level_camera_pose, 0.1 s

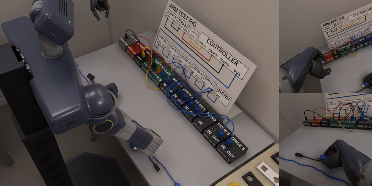R -173 1103 1008, -38 74 55, 84 2 55, 1, tips 16 35 125, 16 60 126, 6 44 69, -10 40 61, -21 40 55. L -179 805 1227, 18 94 -29, -85 0 -53, 15, tips 16 -26 124, 15 -68 125, 6 -43 74, -10 -40 66, -21 -39 60. Base. Camera 1117, 0 74 67, 100 0 0
R457776502462574555584502555001t500500500i500500500m500500500r500500500l500500500 L455701557518594471415500447015t500500500i500500500m500500500r500500500l500500500 B500500500

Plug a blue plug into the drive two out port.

R457771502462574555584502555000t503532485i506469485m500500497r500500497l500500498 L455701557518594471415500447014i499500500
